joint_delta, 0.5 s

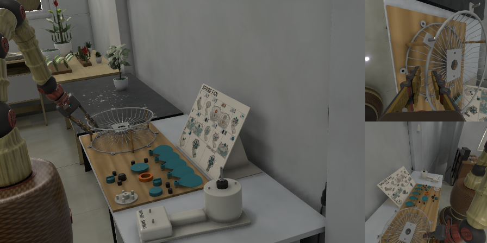R joints -72 22 37 86 -60 37 31, 359 552 831, 56 3 -83, 83 2 56, 26. Torso joints 168. Base. Camera 207 -1337 1476, 28 90 -33, 94 -32 -8

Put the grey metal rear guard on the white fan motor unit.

R500499500500500500500474 B500500500
